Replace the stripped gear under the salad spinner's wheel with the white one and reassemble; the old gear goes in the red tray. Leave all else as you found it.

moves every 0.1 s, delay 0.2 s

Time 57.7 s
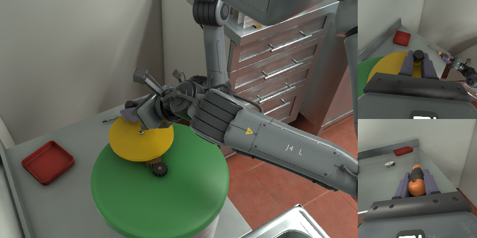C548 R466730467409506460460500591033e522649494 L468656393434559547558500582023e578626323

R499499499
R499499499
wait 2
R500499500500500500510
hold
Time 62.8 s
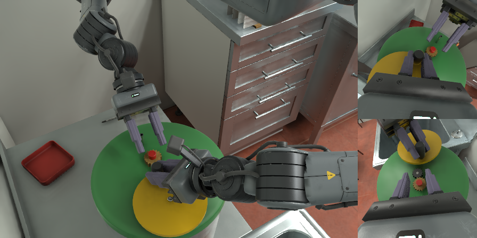C548 R483658366535558426410500457040e437632488 L485658351434559547558500582023e604600315

hold
R501501500
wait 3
R500506500500499500487
R500511500
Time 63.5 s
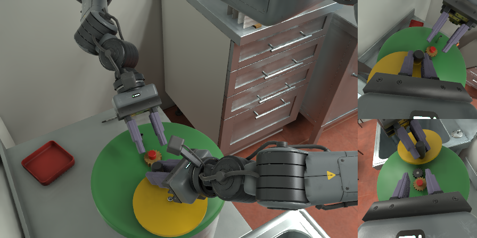C548 R483658366535558426410500457040e437632489 L485658351434559547558500582023e604600315

R500512500
R499510499
R499507499
R500505499
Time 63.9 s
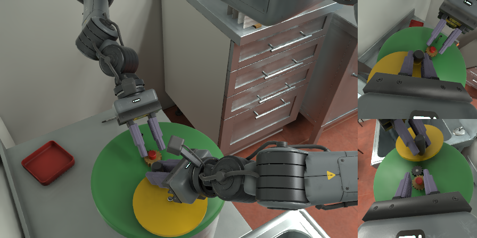C548 R483663366535558427410500456027e438633489 L485658351434559547558500582023e604600315

hold
hold
R500500500500501500473
hold
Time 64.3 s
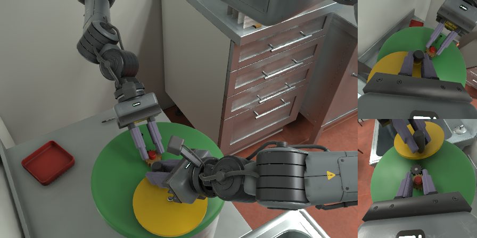C548 R483664366535558427410500456027e439633489 L485658351434559547558500582023e604601315

hold
hold
hold
hold
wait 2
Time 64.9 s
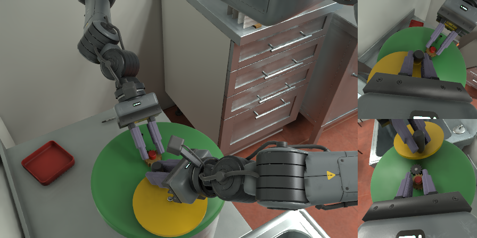C548 R483664366535558426410500457027e439634490 L485658351434559547558500582023e604601315

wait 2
R500499500
R500497500
R500494500
R500491500
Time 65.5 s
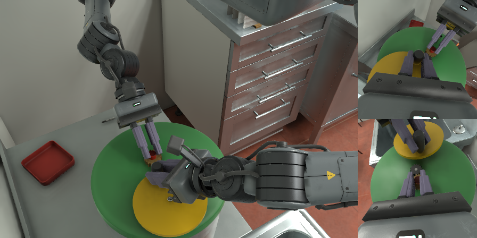C548 R483664366535558426410500457017e439634490 L485658351434559547558500582023e604601315

R500488500
R499488501
R500491500
R500491500
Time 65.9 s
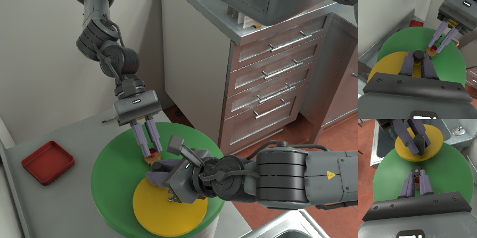C548 R483662366535558426410500457017e438633489 L485657351434559547558500582023e604600315

R500491500
R500494500
hold
hold
